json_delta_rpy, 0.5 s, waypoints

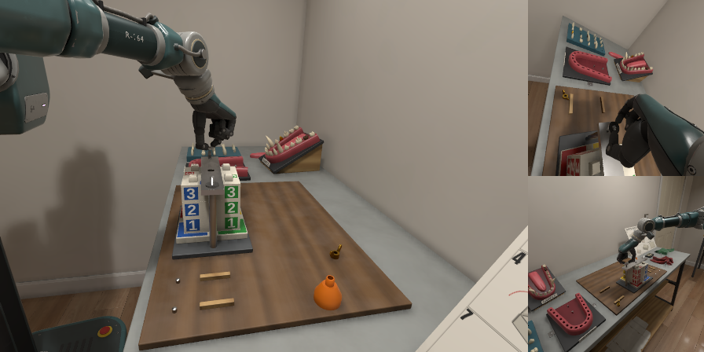R 483 -168 990, 0 0 -100, 69 72 0, 8, tips 17 30 107, 18 62 108, 6 44 63, -10 42 56, -22 42 51. Camera 378 -785 1151, 34 88 -34, 94 -35 5

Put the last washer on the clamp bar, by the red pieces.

{"arm": {"position": {"x": 1.1, "y": -1.6, "z": -10.0}, "rotation": {"roll": 0.6, "pitch": -0.1, "yaw": 0.2}, "grip": 0.00, "thumb": {"thumb_x": 0.1, "thumb_y": 5.5, "thumb_z": -2.9}, "index": {"index_x": 1.0, "index_y": -7.9, "index_z": -3.9}, "middle": {"middle_x": 0.0, "middle_y": 0.0, "middle_z": -0.1}, "ring": {"ring_x": -0.3, "ring_y": -0.1, "ring_z": 0.3}, "little": {"little_x": 0.4, "little_y": 0.0, "little_z": -0.2}}}
